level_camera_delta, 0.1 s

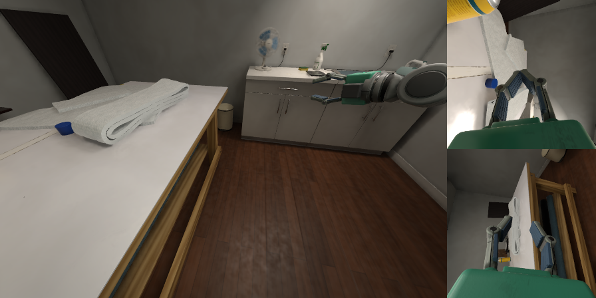R 293 138 482, -49 26 83, 13 97 -22, 36. L -852 105 400, -25 28 93, -17 -95 25, 0. Base. Camera 375, 0 61 79, 100 0 0

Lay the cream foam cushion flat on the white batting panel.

R501500499500500500500 L501499500500500500500 B448492555
